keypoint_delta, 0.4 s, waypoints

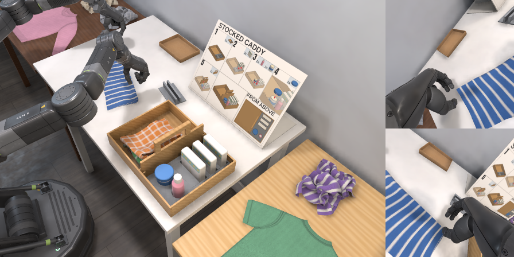R -221 874 1002, -16 98 -7, 85 17 49, 24, tips 15 27 124, 24 67 126, 7 67 125, -10 40 66, -21 39 59. L -347 866 1306, -16 99 -6, -93 -17 -34, 24, tips 15 -27 124, 24 -66 125, 6 -66 125, -10 -40 66, -22 -39 59. Base. Camera 1805, 1 76 65, 100 -1 0

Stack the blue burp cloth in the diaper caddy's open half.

R456477520529506487509500523t500500500i500500500m500500500l500500500 L410460515523507505514499505t500501500i500500500m500500500r500500500l500500499
